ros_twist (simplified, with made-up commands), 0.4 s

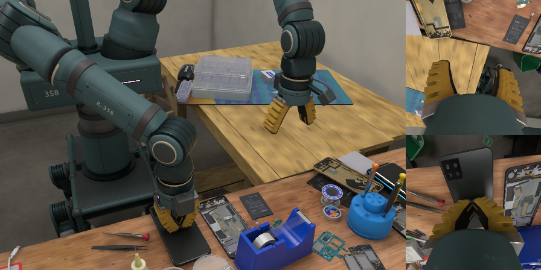R 644 90 30, 1 0 -100, -7 100 0, 0. L 554 390 146, 0 0 -100, 7 -100 0, 70. Camera 1128 -37 566, -78 29 -55, 35 94 0

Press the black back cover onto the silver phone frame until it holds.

right_twist: {linear: {x: 0.000, y: 0.001, z: -0.043}, angular: {x: 0.00, y: 0.00, z: 0.00}}
right_gripper: {position: 0.000}
left_twist: {linear: {x: 0.000, y: 0.000, z: 0.000}, angular: {x: 0.00, y: 0.00, z: 0.00}}
left_gripper: {position: 0.069}
